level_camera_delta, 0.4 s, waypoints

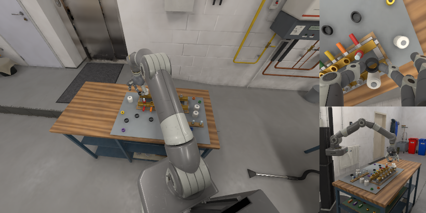R -160 705 728, 1 100 -1, -76 2 65, 28, tips 0 -28 174, 30 95 176, 0 23 176, -30 95 176. Base. Head -22 51. Camera 861, 0 77 63, 100 0 0

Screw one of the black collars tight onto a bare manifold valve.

R588508545500518500485t500516495i500500500m500476491r500500500 B500500500
